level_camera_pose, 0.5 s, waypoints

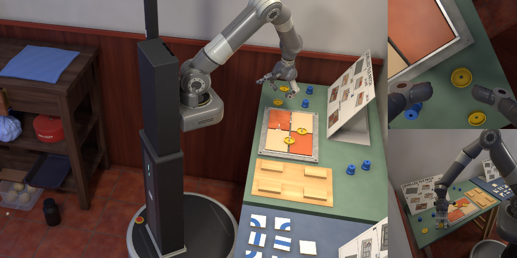R 432 1298 1895, -3 100 7, -70 -7 71, 50, tips 0 -38 159, 30 123 158, 0 35 162, -30 125 157. Base. Camera 1390, 0 63 78, 100 -1 0
R608825724497600507430493571050t500500500i500500500m500500500r500500500 B500500500

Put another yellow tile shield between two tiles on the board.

R608836734494600505426492566050t500500499i500501499m500501500r500499500
